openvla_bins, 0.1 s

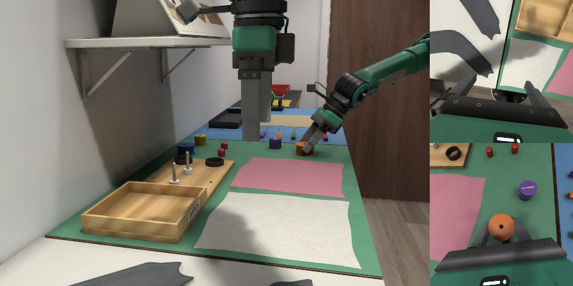R 263 8 1130, -59 78 19, 0 -23 97, 53. L 58 -29 517, 2 97 24, 24 -24 94, 110. Base. Camera 313, -2 -97 -24

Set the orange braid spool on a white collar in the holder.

127 120 125 128 128 128 100 128 128 128 128 128 128 255 128 128 128
